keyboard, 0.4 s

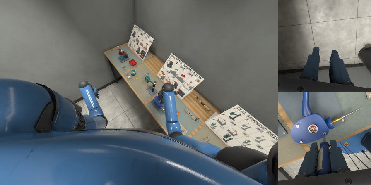R 193 759 326, 0 100 0, 32 0 -95, 24. L -410 804 383, 0 100 0, -95 0 -31, 23. Base. Camera 936, 0 88 48, 100 0 0

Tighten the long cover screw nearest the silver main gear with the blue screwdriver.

R> f2 q44 x24
